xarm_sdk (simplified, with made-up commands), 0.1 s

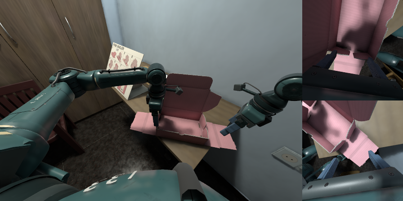R 426 -211 98, 4 27 -96, 83 -55 -12, 94. L 423 79 74, 0 -8 -100, -100 -6 0, 93. Base. Camera 108 24 439, 73 21 -65, 28 -96 0
right.set_servo_cartesian([426.0, -210.8, 98.3, -172.8, -14.1, 54.5])
right.set_gripper_position(724)
left.set_servo_cartesian([422.7, 78.6, 74.2, 179.9, -4.6, -86.7])
left.set_gripper_position(719)
base.move(0.0, 0.0, 0.0)

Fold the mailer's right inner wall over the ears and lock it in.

right.set_servo_cartesian([430.8, -224.0, 92.0, -166.8, -16.2, 45.9])
left.set_servo_cartesian([422.1, 78.3, 59.3, 179.5, -4.3, -86.7])
left.set_gripper_position(732)
base.move(0.1, -0.2, 0.0)
